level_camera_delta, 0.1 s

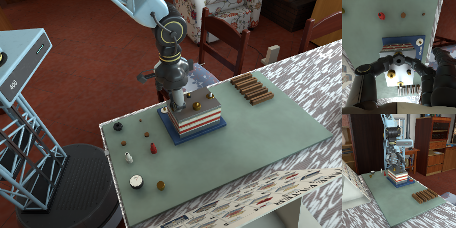R -36 545 566, 0 100 6, -28 -5 96, 24, tips 0 -25 175, 30 95 176, 0 22 177, -30 94 177. Base. Camera 709, -7 73 68, 100 9 0

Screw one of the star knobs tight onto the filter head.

R499501500500555500485t500527488i500500500m500460480r500500500 B500500500
